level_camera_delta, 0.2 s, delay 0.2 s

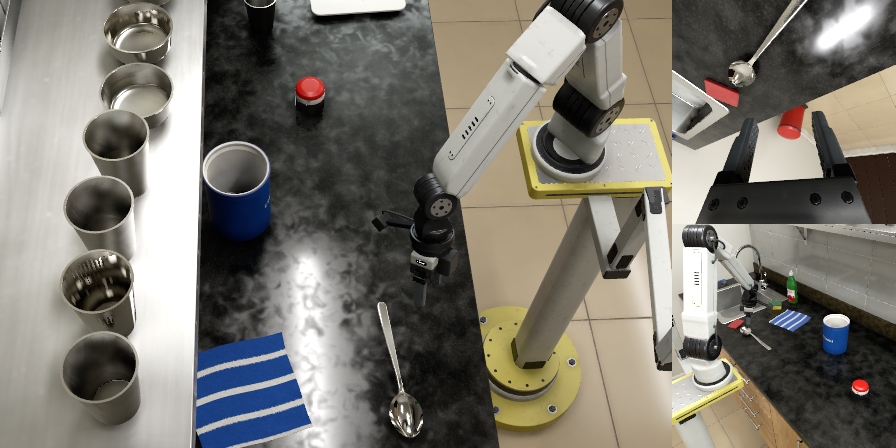R 198 1291 696, 4 95 -32, 52 26 82, 50. Camera 1476, 3 84 54, 100 -4 0

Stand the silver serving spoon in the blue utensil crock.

R486542482492529483493
